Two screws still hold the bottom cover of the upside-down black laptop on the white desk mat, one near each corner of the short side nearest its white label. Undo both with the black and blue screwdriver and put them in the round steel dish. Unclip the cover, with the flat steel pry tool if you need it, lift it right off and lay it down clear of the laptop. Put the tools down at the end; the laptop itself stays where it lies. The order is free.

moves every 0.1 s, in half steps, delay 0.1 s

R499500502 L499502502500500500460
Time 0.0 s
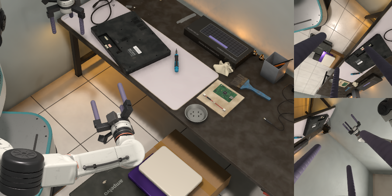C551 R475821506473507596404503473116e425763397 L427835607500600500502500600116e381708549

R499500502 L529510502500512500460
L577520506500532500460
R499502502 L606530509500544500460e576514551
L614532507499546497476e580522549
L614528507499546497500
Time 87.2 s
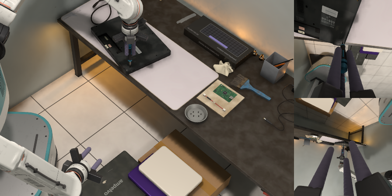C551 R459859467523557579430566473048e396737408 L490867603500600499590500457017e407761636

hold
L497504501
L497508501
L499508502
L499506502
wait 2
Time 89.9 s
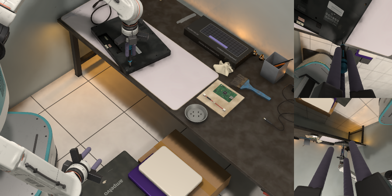C551 R459859467523557579430566473048e396737408 L490868603500600500600500493017e408755630

L499506502500398500500e518464450
L499506502500404500500
L499504502500412500500
L499502502500420500500
L498500503500428500500
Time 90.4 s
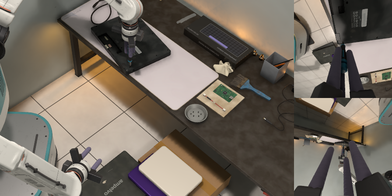C551 R459859467523557579430566473048e396737408 L490868603500600500574500567017e411748620

L499500502500438500500
L499498502500444500500
L499496502500450500500e508490472
L499494502500458500500
L499496502500472500500
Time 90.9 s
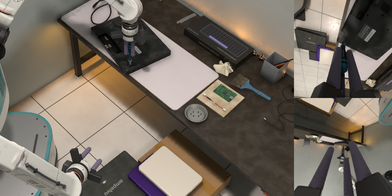C551 R459858467523557579430566473048e396737408 L490867603500600500521500598017e413742608

L499500502500488500500
hold
hold
hold
hold
L500492500
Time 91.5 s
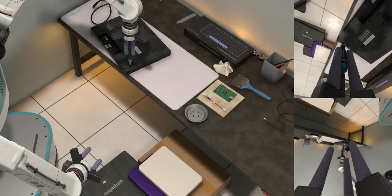C551 R459859467523557579430566473048e396737408 L490867603500600500512500599017e413741607

L500484500
L500486500
hold
L499506502
L499514502
